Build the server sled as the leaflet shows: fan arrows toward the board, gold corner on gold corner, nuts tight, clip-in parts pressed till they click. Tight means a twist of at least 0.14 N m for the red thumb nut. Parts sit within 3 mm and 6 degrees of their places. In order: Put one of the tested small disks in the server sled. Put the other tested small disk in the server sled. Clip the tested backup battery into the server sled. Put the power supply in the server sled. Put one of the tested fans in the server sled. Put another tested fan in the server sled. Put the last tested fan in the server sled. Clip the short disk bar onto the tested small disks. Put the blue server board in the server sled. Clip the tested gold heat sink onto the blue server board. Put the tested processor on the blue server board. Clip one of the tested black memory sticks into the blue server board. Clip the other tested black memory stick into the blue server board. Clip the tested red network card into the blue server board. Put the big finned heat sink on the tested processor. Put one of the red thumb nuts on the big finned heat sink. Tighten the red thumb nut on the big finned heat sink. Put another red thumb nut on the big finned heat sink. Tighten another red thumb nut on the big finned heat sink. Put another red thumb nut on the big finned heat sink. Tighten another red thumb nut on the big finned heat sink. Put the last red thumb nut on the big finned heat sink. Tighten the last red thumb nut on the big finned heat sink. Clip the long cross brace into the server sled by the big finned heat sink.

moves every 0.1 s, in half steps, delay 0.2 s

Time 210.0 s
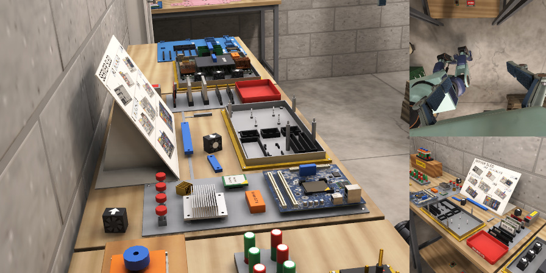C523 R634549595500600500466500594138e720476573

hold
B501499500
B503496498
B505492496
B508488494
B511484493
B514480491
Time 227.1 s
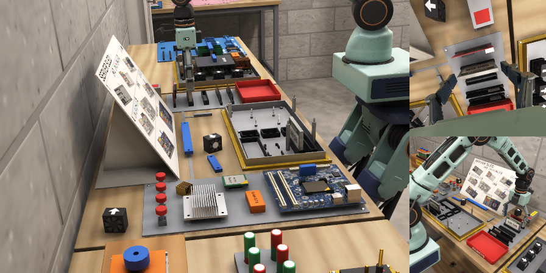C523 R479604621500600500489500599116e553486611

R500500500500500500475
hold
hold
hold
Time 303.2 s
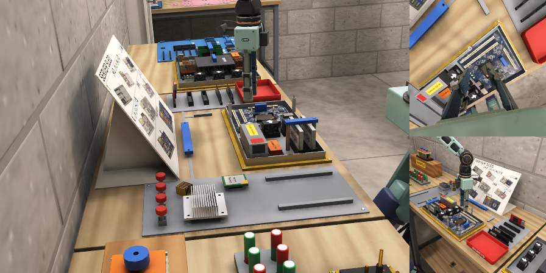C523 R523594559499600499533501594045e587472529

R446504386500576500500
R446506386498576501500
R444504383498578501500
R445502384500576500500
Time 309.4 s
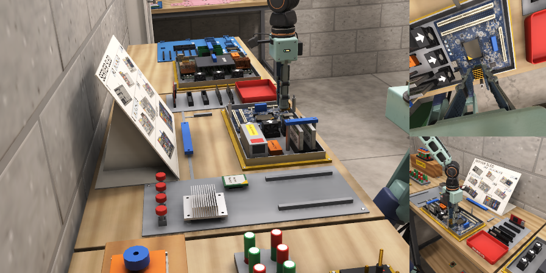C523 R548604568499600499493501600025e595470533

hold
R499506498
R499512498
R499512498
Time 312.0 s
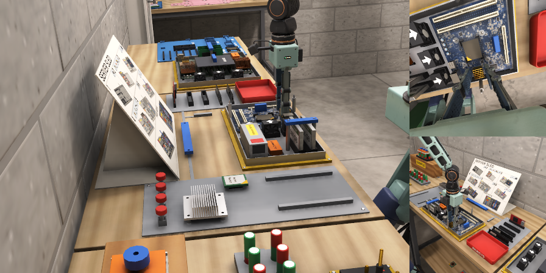C523 R548608569500600500490500599036e593471534

R465454415
R458472398
R453488392
R450498386
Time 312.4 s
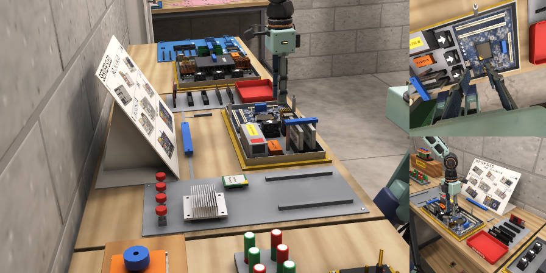C523 R543596557499600500490500599048e599466524

R450504386
R451506388
R451504388
R451502388
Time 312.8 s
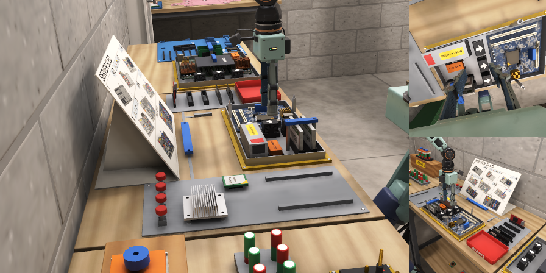C523 R533595533500600501490499599062e596465517

R450502386
R451502388
R451508388
R453514387e453526473
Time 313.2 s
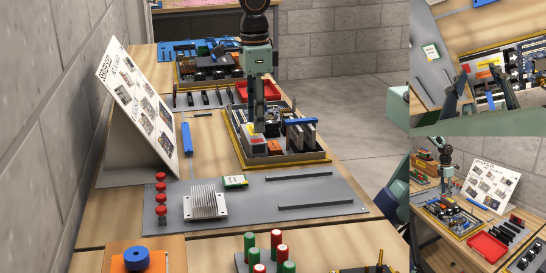C523 R523595508500600500490500599062e589468510

R455526397
R460538408
R473544440
R486544467
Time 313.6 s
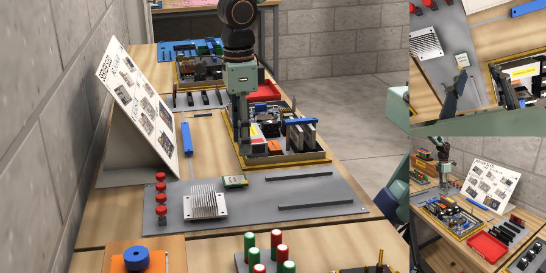C523 R514598487500600500490500599062e578474503

R494526492
R499508498
hold
R500500500
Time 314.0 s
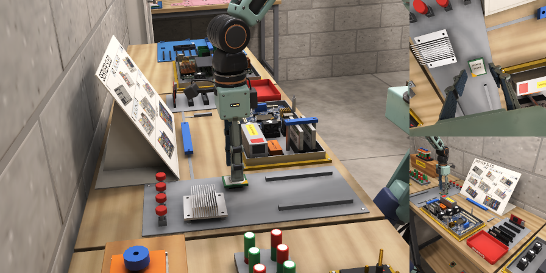C523 R509607475501600500490500599062e571479499

hold
R500508500
R501516502498500501500
R501520502
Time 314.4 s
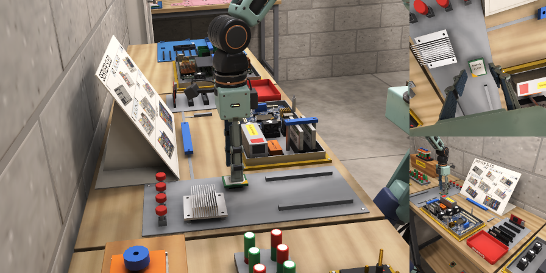C523 R509607475500600500490500599062e571479499

R500518500
R500514500
R500510500
hold
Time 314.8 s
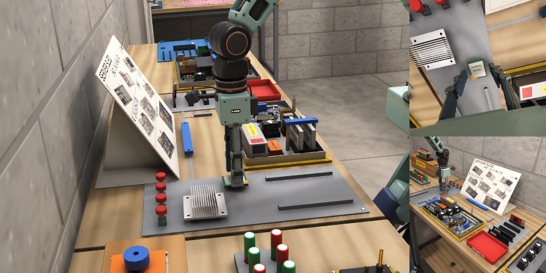C523 R509611475500600499490501599062e569481499

hold
R500500500500500500475
hold
hold
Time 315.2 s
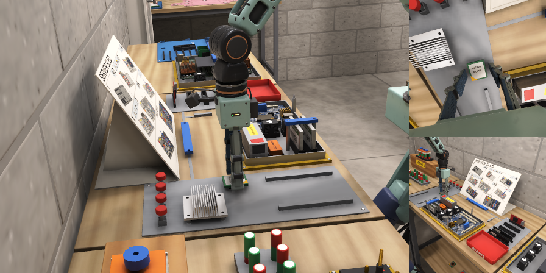C523 R509612475500600499490501599062e568481499

hold
hold
hold
hold
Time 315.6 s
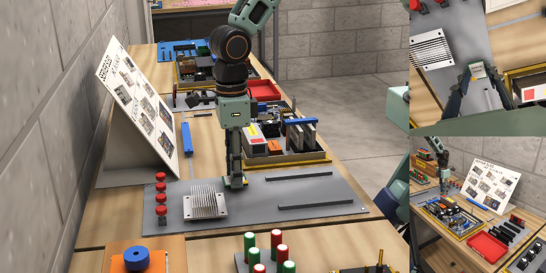C523 R509612475500600499490501599044e568481499

R500500500500500500490
hold
hold
hold
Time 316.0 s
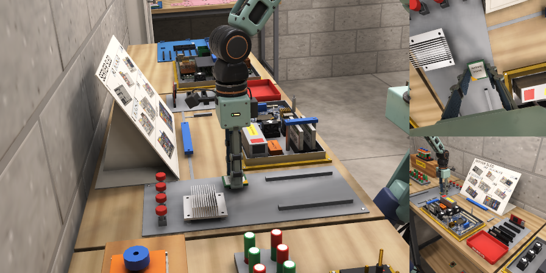C523 R509612475500600499490501599044e568481499

hold
R501484502
R503464507
R510448528
R518442556
